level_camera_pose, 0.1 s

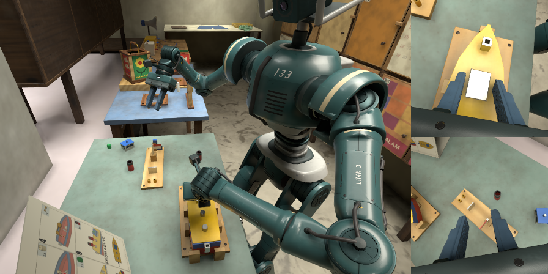R -194 378 798, -31 80 -52, -86 0 51, 33. L -4 549 509, -8 81 58, 99 0 13, 40. Base. Camera 1441, 1 54 84, 100 -2 0
R452594449469580448414500551033 L499637377492581558599500513040 B500500500

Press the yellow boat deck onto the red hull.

L499634377492581558599500513040
